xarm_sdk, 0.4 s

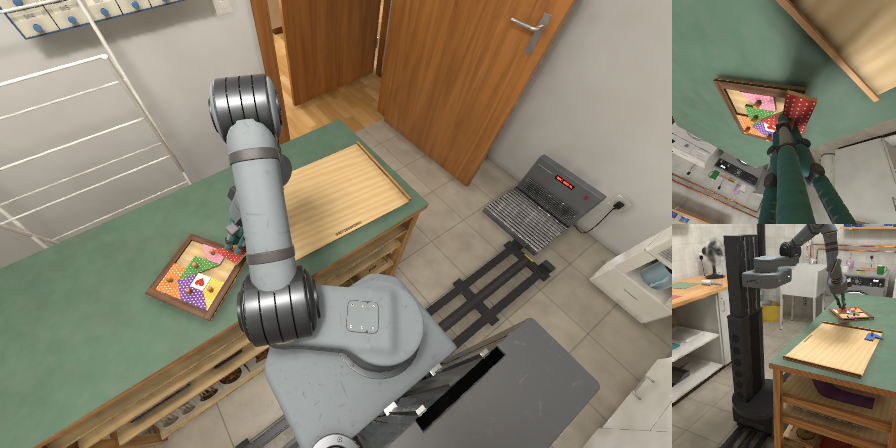R 491 144 100, 11 52 -85, -19 -83 -53, 17. Base. Camera -2 130 840, 45 -30 -84, -56 -83 0
arm.set_servo_cartesian([491.3, 144.5, 99.9, -148.2, 0.5, -12.7])
arm.set_gripper_position(112)
base.move(0.0, 0.0, 0.0)

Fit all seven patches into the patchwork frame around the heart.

arm.set_servo_cartesian([489.9, 207.4, 84.1, -147.7, 0.4, -1.8])
arm.set_gripper_position(86)
base.move(0.0, 0.1, 0.0)
